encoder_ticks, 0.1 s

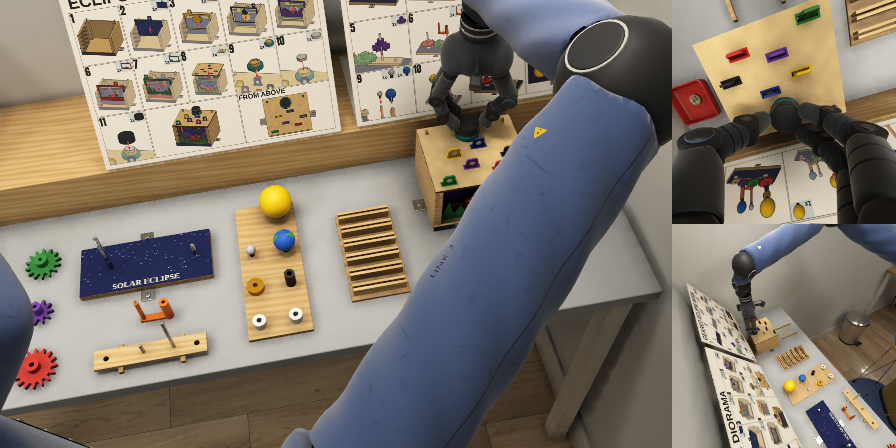R joints 116 17 -128 75 -68 31 42, 932 -143 156, 0 -1 -100, -25 97 0, 30, tips 0 -27 177, 15 25 178, -15 25 178. Torso joints 554. Base. Camera 52 -385 1096, 50 30 -81, 44 -90 -6
3366,2241,593,2902,1277,2400,2520,30,0,-27,177,15,25,178,-15,25,178,554,0,0,2048

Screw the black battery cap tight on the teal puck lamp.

3390,2225,538,2912,1332,2433,2252,30,0,-27,177,15,25,178,-15,25,178,554,0,0,2048
